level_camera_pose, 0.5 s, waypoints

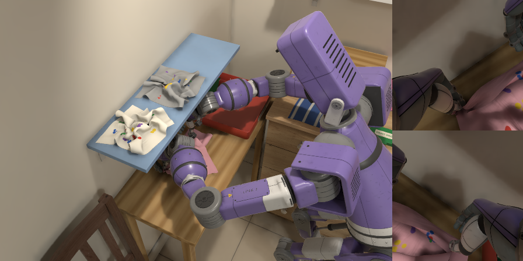R -94 1129 1037, 0 100 0, -89 0 46, 25, tips 15 27 124, 21 67 125, 4 67 126, -12 68 122. L -175 1145 873, 0 100 0, 89 0 -46, 0, tips 12 -45 124, 23 -46 124, 4 -55 127, -13 -47 121. Base. Camera 1168, -3 73 68, 100 4 0
R477782509500600500411500546025t500500500i500500500m500500500r500500500 L456786468500600500589500454000t500500500i500500500m500500500r500500500 B500500500

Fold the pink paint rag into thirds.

R476787508499600500411499546025 Lt506477490i496511495m501511495
